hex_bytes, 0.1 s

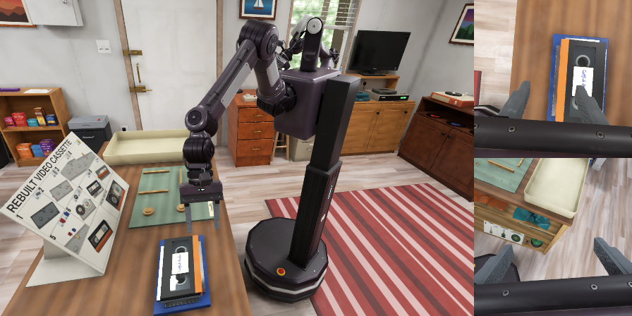R 162 255 1305, -69 71 -17, -50 -29 81, 110. L -71 493 474, 8 91 -42, -98 0 -19, 61. Base. Camera 642, 2 50 86, 100 -4 0

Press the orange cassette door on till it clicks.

8047FF80380080080000080F7FC7F27ED80E7FB151800800800
